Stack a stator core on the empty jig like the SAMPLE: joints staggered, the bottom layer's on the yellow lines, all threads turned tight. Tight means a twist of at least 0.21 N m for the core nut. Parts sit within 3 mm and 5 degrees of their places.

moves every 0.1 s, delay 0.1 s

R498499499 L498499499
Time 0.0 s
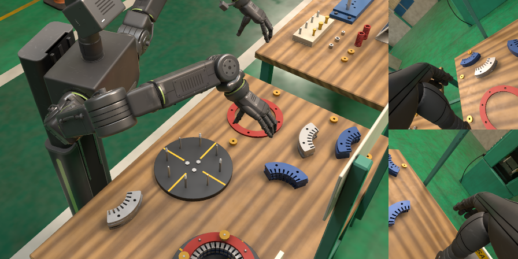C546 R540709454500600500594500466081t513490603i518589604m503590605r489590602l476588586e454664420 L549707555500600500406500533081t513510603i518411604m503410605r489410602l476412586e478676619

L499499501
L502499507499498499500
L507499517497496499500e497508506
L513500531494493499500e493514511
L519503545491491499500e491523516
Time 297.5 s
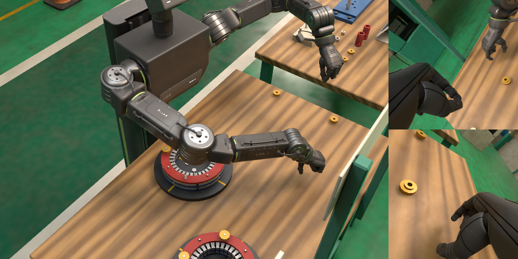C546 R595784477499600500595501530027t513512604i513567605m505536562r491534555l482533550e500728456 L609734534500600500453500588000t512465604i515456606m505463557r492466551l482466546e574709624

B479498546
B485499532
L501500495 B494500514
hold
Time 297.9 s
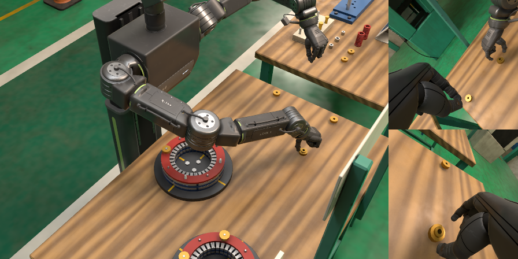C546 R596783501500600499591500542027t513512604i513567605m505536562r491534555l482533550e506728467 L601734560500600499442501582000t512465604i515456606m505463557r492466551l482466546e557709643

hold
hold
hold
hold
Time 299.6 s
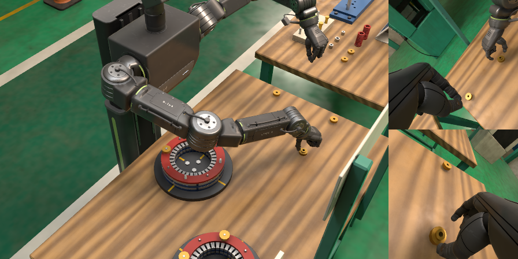C546 R596783501500600500591500542027t513512604i513567605m505536562r491534555l482533550e506728467 L602734559500600500442500581000t512465604i515456606m505463557r492466551l482466546e557709643

R471483504
R459483505i500501500
R449487507
R447493508
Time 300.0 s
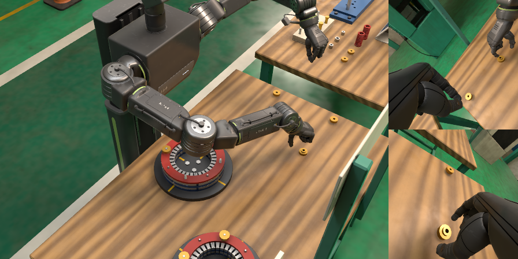C546 R589779502500600499591500542029t513511604i513568605m505536562r491534555l482533550e502725459 L603734559500600500442500581000t512465604i515456606m505463557r492466551l482466546e557709643

R455497507501499500500e479495475
R468499505
R481499503
hold
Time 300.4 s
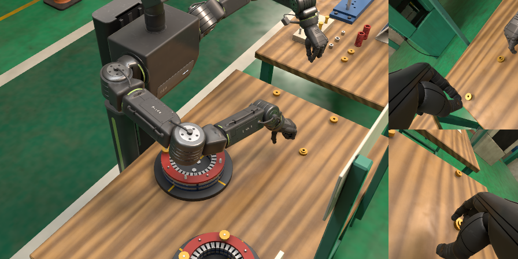C546 R574778505501600500590499543029t513511604i513568605m505536562r491534555l482533550e494723450 L602734559500600500442500581000t512465604i515456606m505463557r492466551l482466546e557709643

hold
hold
hold
B501500500
B508504500
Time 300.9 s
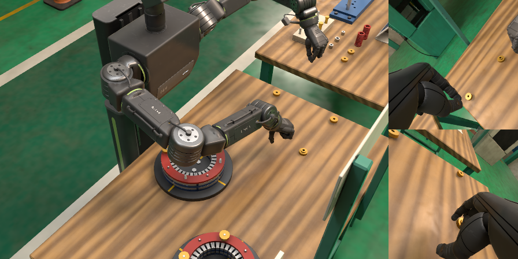C546 R573778505500600500590500543029t513511604i513568605m505536562r491534555l482533550e493723449 L603734559500600500442500581000t512465604i515456606m505463557r492466551l482466546e557709643

B520511500
B533518501
B540521501
B539520501
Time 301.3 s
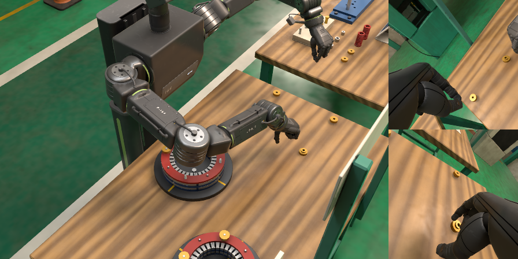C546 R580777504501600500590499543029t513511604i513568605m505536562r491534555l482533550e501723448 L609733558501600500442501581000t512465604i515456606m505463557r492466551l482466546e565709642

B530515500
B516508500
hold
hold
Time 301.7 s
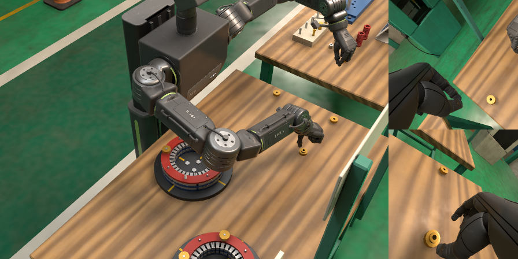C546 R597778501500600500590500543029t513511604i513568605m505536562r491534555l482533550e515723445 L627735555499600500442500581000t512465604i515456606m505463557r492466551l482466546e579709640

hold
hold
hold
hold
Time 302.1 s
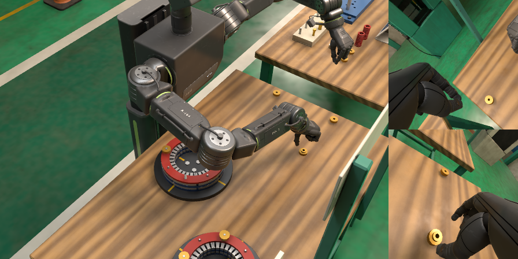C546 R594777502500600500590500543029t513511604i513568605m505536562r491534555l482533550e515723445 L624734556500600500442500581000t512465604i515456606m505463557r492466551l482466546e579709640

hold
hold
hold
hold
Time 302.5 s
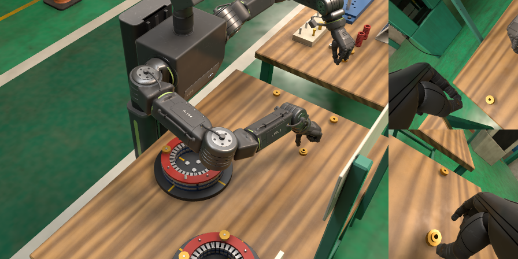C546 R595778501500600500590500543029t513511604i513568605m505536562r491534555l482533550e515723445 L624734556500600500442500581000t512465604i515456606m505463557r492466551l482466546e579709640

R500507500
R500513500
R499519500
R499520499
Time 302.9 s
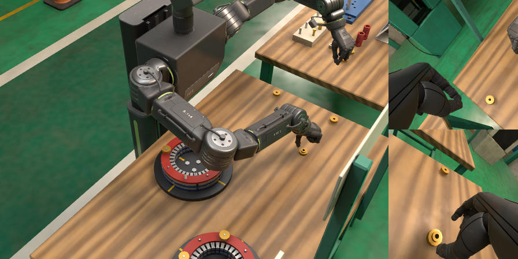C546 R595779501500600500590500543029t513511604i513568605m505536562r491534555l482533550e515724446 L625734556500600500442500581000t512465604i515456606m505463557r492466551l482466546e579709640

R499516499
hold
hold
hold
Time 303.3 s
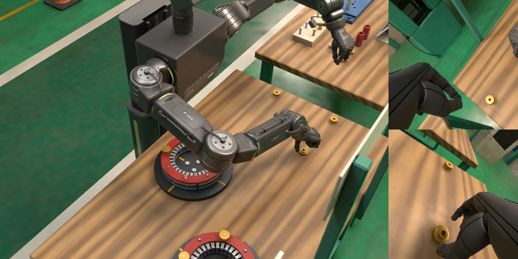C546 R596785501500600500590500543029t513511604i513568605m505536562r491534555l482533550e515727446 L624734556500600500442500581000t512465604i515456606m505463557r492466551l482466546e579709640

hold
R498500501497501499500
R498500501492501497500
R497500503484500493500
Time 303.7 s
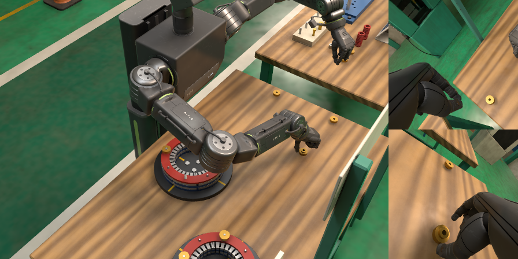C546 R595785501500600500590500543029t513511604i513568605m505536562r491534555l482533550e516728446 L624734556500600500442500581000t512465604i515456606m505463557r492466551l482466546e579709640

R496500504476500489500
R496500506469500485500
R496500506464500482500
R496501506464500482500e520498524
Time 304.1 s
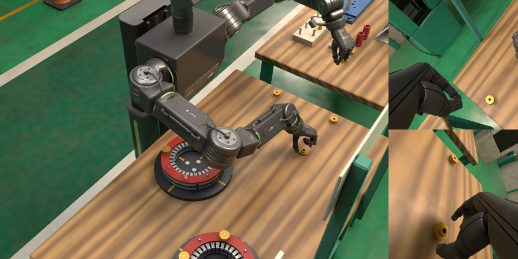C546 R595786502512595472590501543029t513511604i513568605m505536562r491534555l482533550e518726449 L624734556500600500442500581000t512465604i515456606m505463557r492466551l482466546e579709640

R497502505466500483500e521498527
R497507504473500486500
R498512503480500490500
R498514502489500494500
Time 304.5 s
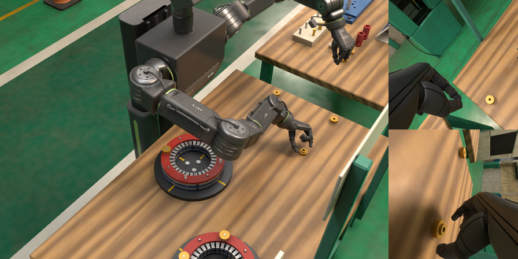C546 R595787502527576441591500542029t513511604i513568605m505536562r491534555l482533550e524726456 L625734556500600500442500581000t512465604i515456606m505463557r492466551l482466546e579709640

R498512501
R498508500498500499500
hold
hold
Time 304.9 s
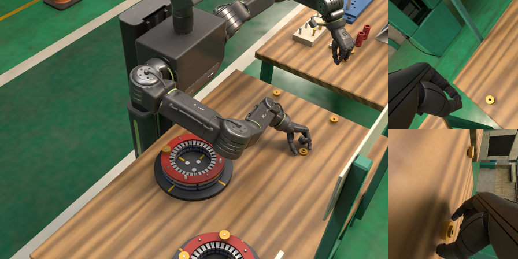C546 R595790502530571436591500542029t513511604i513568605m505536562r491534555l482533550e526729460 L624734556500600500442500581000t512465604i515456606m505463557r492466551l482466546e579709640

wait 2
Rt500505500i500495500
hold
Rt500505500i500495500
Rt500504500i500495500
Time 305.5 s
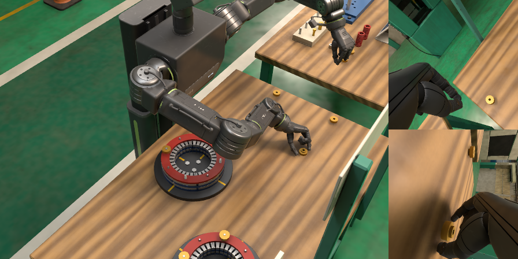C546 R595791502530571436591500542024t513514604i513565605m505536562r491534555l482533550e526729460 L625734556500600500442500581000t512465604i515456606m505463557r492466551l482466546e579709640

Rt500504500i500495500
Rt500504500i500495500
Rt500504500i500495500
Rt500504500i500495500
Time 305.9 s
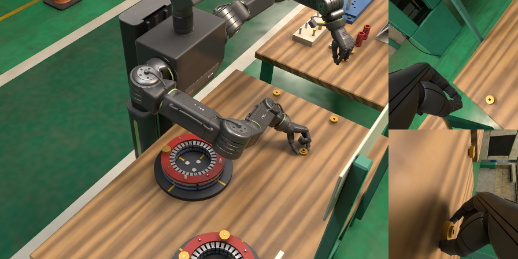C546 R595791502530571436591500542017t513519605i513559605m505536562r491534555l482533550e526729460 L625734556500600500442500581000t512465604i515456606m505463557r492466551l482466546e579709640

Rt500501500i500499500
Rt500507498i501493498r500500499l500500499
Rt501514496i502486496m500500497r500500497l501500498
Rt501518495i502482494
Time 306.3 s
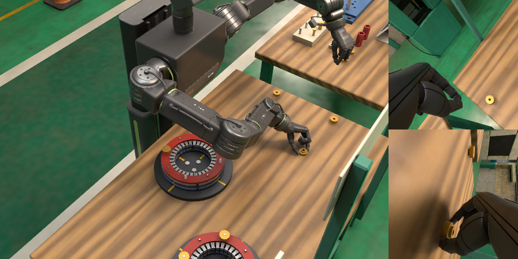C546 R595791502530571436591500542015t513520605i513558606m505536562r491534555l482533550e526729460 L624734556500600500442500581000t512465604i515456606m505463557r492466551l482466546e579709640

R499498500l501501498
R499496500t501517495m500500497r500500498l501500498
R499494500502500501500i503483495r500500498l500500498
R499493499506500502500m500500497r500500498l500500498
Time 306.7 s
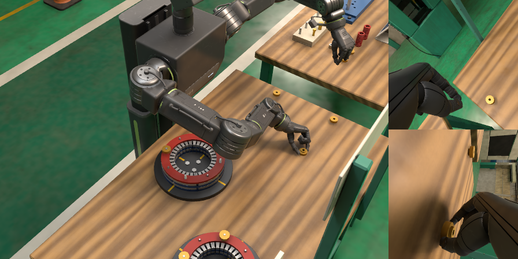C546 R595790502530571436591500542013t513521604i512557605m505536559r491534553l482533547e526729460 L625734556500600500442500581000t512465604i515456606m505463557r492466551l482466546e579709640

R499491498513500506500
R500491496522500510500m500500498r500500498l500501498
R501490495532500515500
R501491493541500519500i502482494m500501498r500501498l500501498e480492472
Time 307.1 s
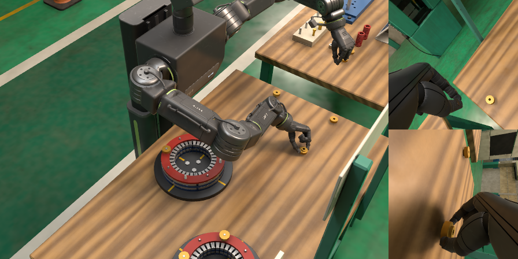C546 R595789502527577442591500542012t513522604i513557605m505536556r492534550l482533545e524728456 L625734556500600500442500581000t512465604i515456606m505463557r492466551l482466546e579709640

R502491492548500523500e479496474
R503491492552500525500
R504491492555501524500
R505493492555501523500m500501499r500501499l500501499
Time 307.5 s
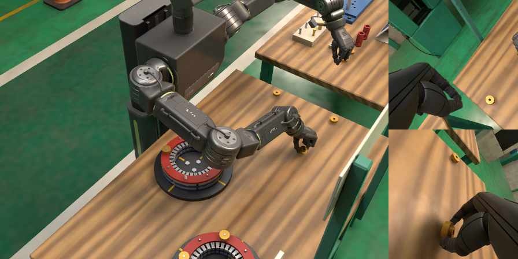C546 R595787501503599488590503543013t513522604i512557605m505537553r492535548l482534543e517726448 L624734556500600500442500581000t512465604i515456606m505463557r492466551l482466546e579709640

R505496492552501521500
R503500493546501519500
R501503495537501516500
R499504498527500511500
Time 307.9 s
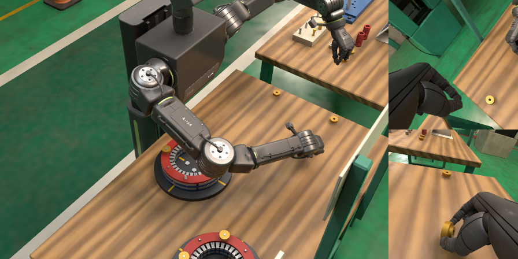C546 R596786501478587543591501543013t513522604i512557605m505538553r492536547l482535542e514738449 L625734556500600500442500581000t512465604i515456606m505463557r492466551l482466546e579709640

R499505499517500507500
R498506500
R498506500
R498505500
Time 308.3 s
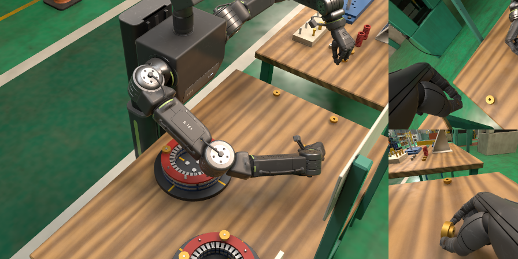C546 R596787501470572563591500543013t513522604i512557605m505538553r492536547l482535542e515744454 L625734556500600500442500581000t512465604i515456606m505463557r492466551l482466546e579709640

hold
R499501500500500500500
hold
hold
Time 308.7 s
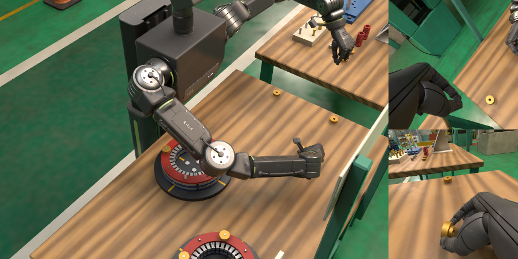C546 R596788501470571564591500542013t513522604i512557605m505538553r492536547l482535542e515745455 L624734556500600500442500581000t512465604i515456606m505463557r492466551l482466546e579709640

hold
Rt500513497i502486496
Rt500504499i501495499
Rt500499500i500501500
